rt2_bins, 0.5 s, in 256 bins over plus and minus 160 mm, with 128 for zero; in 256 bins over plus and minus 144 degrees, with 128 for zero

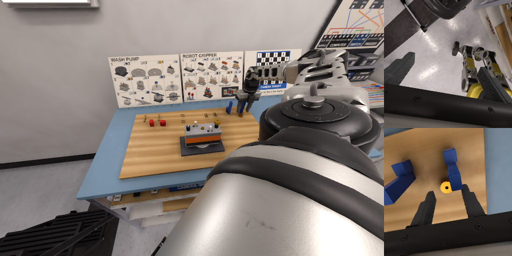R 242 -706 59, 0 0 -100, -68 -73 0, 45. L 288 365 388, 0 0 -100, 0 -100 0, 110. Base. Head -51 45. Camera 92 -63 503, 45 -55 -70, -77 -63 0

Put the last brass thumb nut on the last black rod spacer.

0 129 129 110 128 128 128 151 128 128 128 128 128 128 0 128 128 128 128 128
